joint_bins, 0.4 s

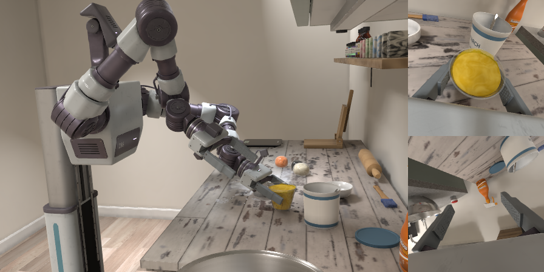R joints 136 5 -141 140 -73 -36 64, 541 -202 208, 80 -24 -55, 36 92 13, 104. L joints 75 28 -105 106 0 -56 -86, 642 -1 57, 84 -35 -43, -38 -93 1, 81. Torso joints 742. Camera 704 -1182 470, -25 95 -18, 97 25 -5

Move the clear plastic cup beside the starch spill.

116 151 136 128 129 101 64 255 125 127 123 125 138 130 122 181 127
